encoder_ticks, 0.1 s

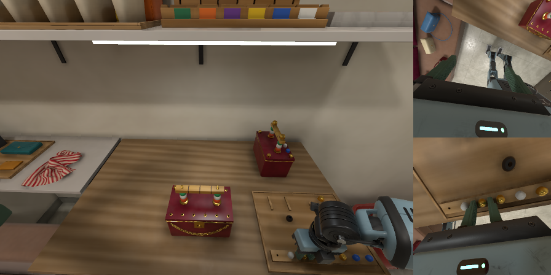R joints 74 74 -93 128 -120 69 -112, 298 -334 814, 0 1 -100, -15 -99 -1, 25. L joints 132 69 -75 130 -56 112 -111, 289 301 1205, 0 0 -100, 0 -100 0, 110. Torso joints 475. Base. Head -7 37. Camera 153 -10 1409, 79 -10 -60, -12 -99 0
2886,2894,989,3504,683,2827,775,25,3555,2835,1191,3530,1406,3320,783,110,475,0,0,2048,1969,2472

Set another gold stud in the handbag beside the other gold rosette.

2886,2894,990,3504,683,2828,775,0,3555,2835,1191,3530,1406,3320,783,110,475,0,0,2048,1968,2472
